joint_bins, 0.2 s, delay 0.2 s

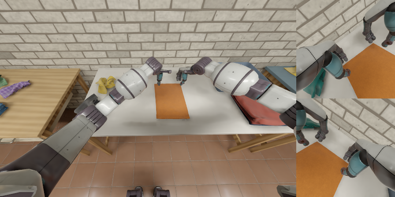R joints 76 50 -71 89 56 -49 34, 810 -264 887, -2 9 -100, 98 18 -1, 35, tips 21 31 153, 30 85 155, 6 87 155. L joints 64 11 -51 83 23 -74 40, 809 -93 888, -2 -9 -100, -98 18 0, 35, tips 21 -31 153, 30 -86 154, 6 -86 154. Torso joints 518. Base. Head 0 52. Camera 164 0 1483, 62 0 -79, 0 -100 0

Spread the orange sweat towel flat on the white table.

124 124 128 122 125 132 128 73 128 129 128 128 129 128 128 128 128 126 126 127 121 126 135 127 73 128 134 129 128 125 129 128 128 129 128 128 128 128 128 128
